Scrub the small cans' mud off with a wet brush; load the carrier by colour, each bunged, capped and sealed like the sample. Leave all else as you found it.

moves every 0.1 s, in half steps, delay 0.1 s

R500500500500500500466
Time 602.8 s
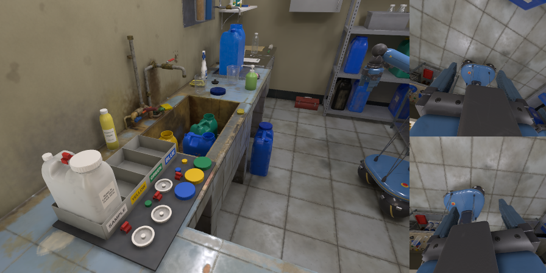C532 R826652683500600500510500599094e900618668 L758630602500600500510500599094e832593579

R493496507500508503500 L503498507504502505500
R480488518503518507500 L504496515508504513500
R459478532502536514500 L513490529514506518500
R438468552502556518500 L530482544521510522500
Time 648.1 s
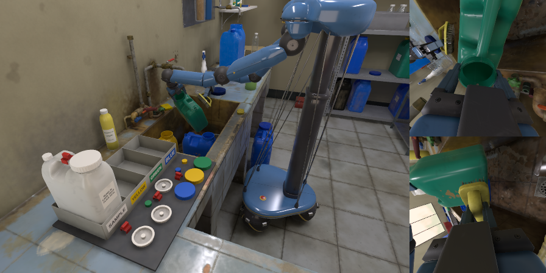C532 R500665652464560428518580558024e591624656 L458643604519580558423548458076e525590549

hold
hold
R496506460498502499500
R492514423
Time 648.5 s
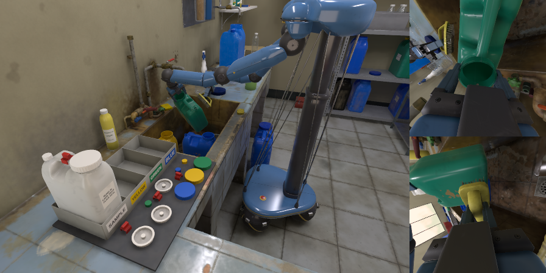C532 R500665651464560428518580558024e591624655 L458642604519580558423548458076e525590549

R491520400
R488518397
R477510419
R463490446
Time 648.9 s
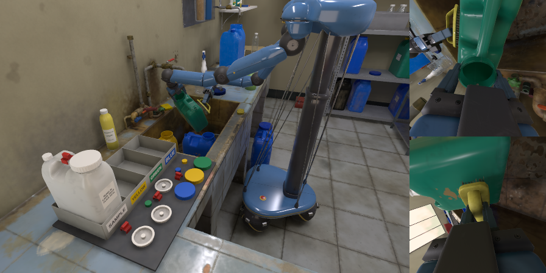C532 R497670630464560428519580557024e594628647 L459643603519580558423548458076e525590549

R459452458
R460418459
R463404459
R468414462
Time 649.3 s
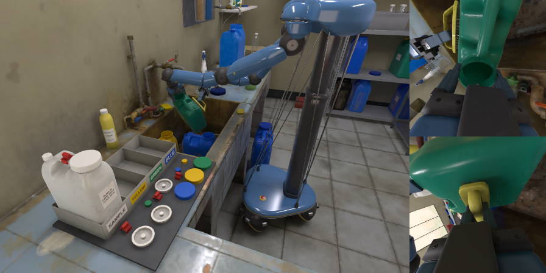C532 R489658621464560428519580557024e589625644 L457643603516581556422546456076e526591549

R491482491
R517556524
R533594543498502499500
R532584541
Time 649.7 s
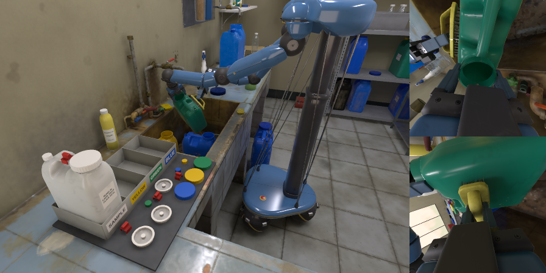C532 R489659621464559428518580557024e587624644 L458643603516581557423546457076e525591549

R506516509
R478444476
R463408459
R465416460
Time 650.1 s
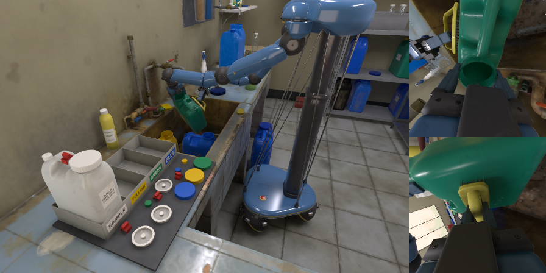C532 R489657622464559428519580557024e588625644 L458643603516581556422546457076e525591550

R491484491
R519556526
R536594543
R534582539
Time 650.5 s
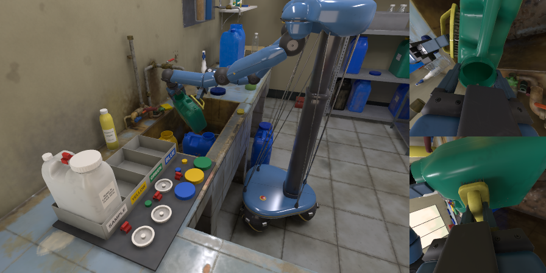C532 R488658622464559428519580556024e587624644 L458643603516581556423546456076e525591549

R507516507
R476444475
R462408460
R466416461
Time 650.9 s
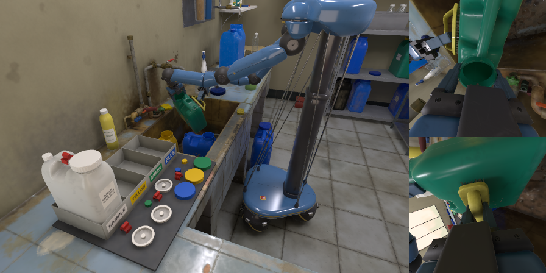C532 R488657622464559428519580557024e588625644 L458643603516581556422546456076e525591550

R490482493
R519556526
R536592543
R534584539
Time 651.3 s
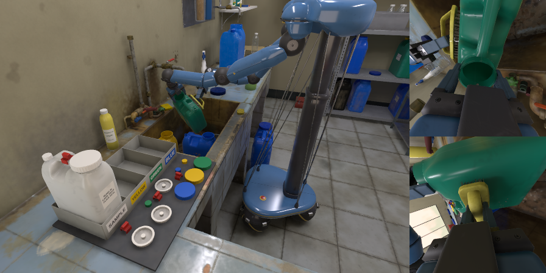C532 R488658622464559428519580556024e586624644 L458643603516581556423546456076e525591549

R506516509
R478444476
R462408458
R466416461
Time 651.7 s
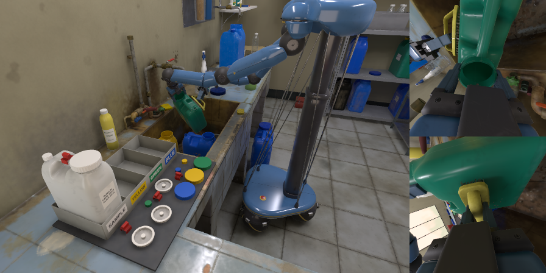C532 R488657623464559428519580557024e587624645 L458643603516581557423546456076e526591550

R492482494
R520556527
R534592542
R539590545
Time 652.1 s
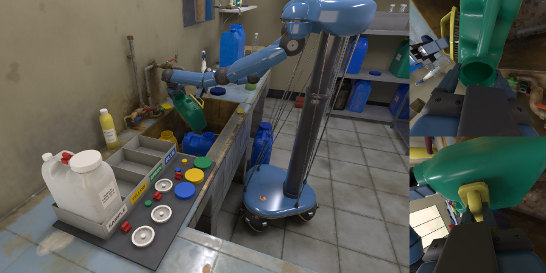C532 R487658623464559428519580557024e585623644 L458643603516581556423546456076e525591549

R544556544
R551518549
R542496572
R529490593
